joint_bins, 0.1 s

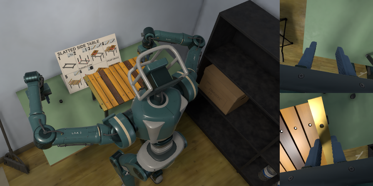R joints 103 61 -85 115 -77 101 64, 394 -258 259, 1 0 -100, -14 -99 0, 21. L joints 125 64 -116 89 -76 97 16, 459 408 274, -1 1 -100, -11 -99 -1, 42. Torso joints 368. Base. Camera -384 540 1416, 41 -42 -81, -64 -77 7

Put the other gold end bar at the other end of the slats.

127 129 128 129 127 127 128 0 128 128 128 128 128 128 128 97 128 128 128 128
